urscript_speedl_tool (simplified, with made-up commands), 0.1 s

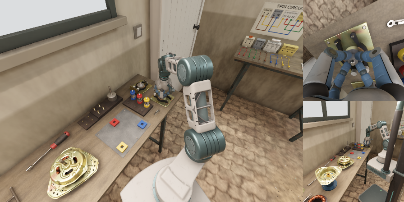R 79 637 665, 1 99 11, -97 -1 23, 21, tips 0 -20 157, 17 0 155, 0 21 157, -23 0 158. Base. Camera 1532, 0 73 69, 100 0 0

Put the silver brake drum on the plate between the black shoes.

speedl(in_tool([0.000, 0.000, -0.013, 0.00, 0.00, 0.00]), a=5)
rq_move(208)
set_thumb([0.000, -0.028, 0.002])
set_index([0.026, 0.000, 0.002])
set_middle([0.000, 0.029, 0.002])
set_ring([-0.020, 0.000, 0.002])
set_base([0.000, 0.000, 0.00])
